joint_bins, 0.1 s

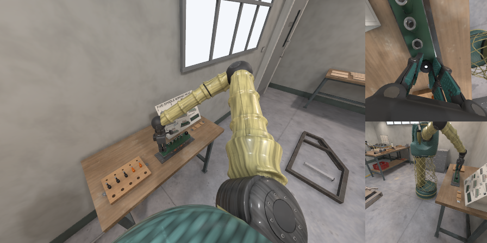R joints 116 54 38 120 -91 -56 1, 610 -307 912, 0 0 -100, -85 53 0, 25. Torso joints 749. Base. Camera 114 -57 1607, 57 -51 -64, -66 -75 0

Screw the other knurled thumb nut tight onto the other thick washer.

127 128 129 127 128 128 167 0 130 128 128 128
